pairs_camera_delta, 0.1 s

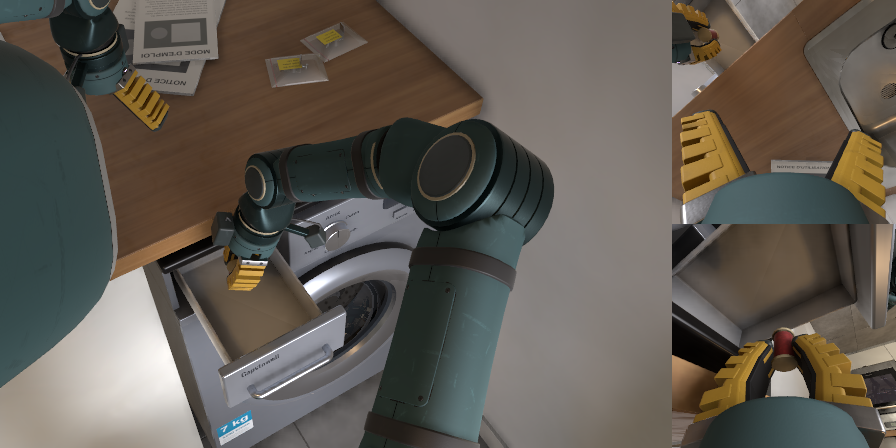R -142 64 1000, -36 63 69, 21 78 -60, 19. L -290 -141 893, -3 62 79, -97 -19 11, 87. Camera 995, 3 -62 -79

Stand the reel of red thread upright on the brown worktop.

R: position x=+5 y=-44 z=-30 rotation rx=-0.2 ry=-0.1 rz=+0.0 grip=-6 | L: position x=+0 y=+0 z=+0 grip=+1
